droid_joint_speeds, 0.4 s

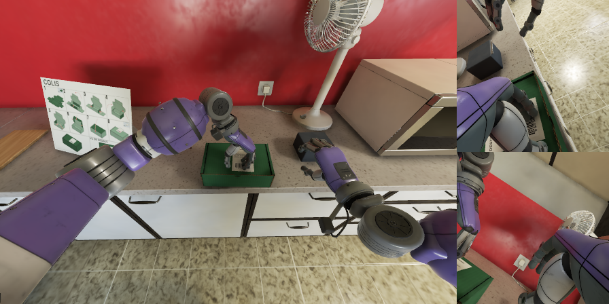R joints 52 84 -76 143 -44 -57 110, 425 -222 1051, 73 11 -67, 66 10 74, 40, tips 15 19 124, 21 74 125, 4 74 125, -13 75 121. L joints 80 17 -61 88 74 -86 -19, 456 -29 986, -11 22 -97, -12 96 23, 41, tips 15 -19 124, 21 -75 126, 4 -75 125, -13 -76 122. Torso joints 491. Base. Head 0 46. Camera 133 0 1385, 69 0 -72, 0 -100 0

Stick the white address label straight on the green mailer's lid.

[-0.01, -0.02, -0.01, -0.01, -0.01, -0.01, 0.00, 0.58, 0.000, 0.000, 0.000, 0.000, 0.000, 0.000, 0.000, 0.000, 0.000, 0.000, 0.000, 0.000, 0.08, 0.31, 0.14, 0.32, 0.16, -0.09, 0.15, 0.26, 0.000, 0.028, 0.000, 0.000, -0.029, 0.001, -0.003, -0.018, -0.005, 0.000, -0.029, 0.000, 0.003, 0.000, 0.000, 0.000, 0.00, 0.00]
